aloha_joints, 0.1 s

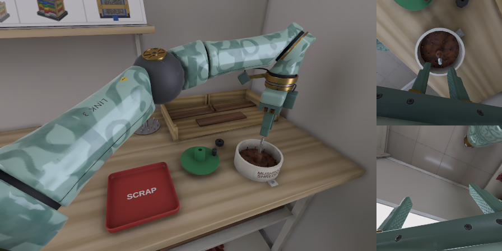R joints 125 15 64 107 18 127 6, 207 -580 1108, 0 0 -100, 0 100 0, 110. L joints 117 12 -99 51 -114 117 91, 640 126 1023, 0 0 -100, 100 4 0, 33. Torso joints 243. Base. Head 37 33. Camera 179 53 1298, 67 50 -54, 60 -80 0
[2.044, 0.216, -1.722, 0.889, -1.994, 2.036, 1.592, 0.30, 2.173, 0.255, 1.118, 1.860, 0.317, 2.209, 0.108, 1.00, 0.243, 0.000, 0.000, 0.000, 0.639, 0.572]

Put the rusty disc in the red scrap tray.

[2.003, 0.228, -1.713, 0.916, -2.002, 1.992, 1.631, 0.30, 2.173, 0.255, 1.118, 1.860, 0.317, 2.210, 0.109, 1.00, 0.243, 0.000, 0.000, 0.000, 0.639, 0.572]
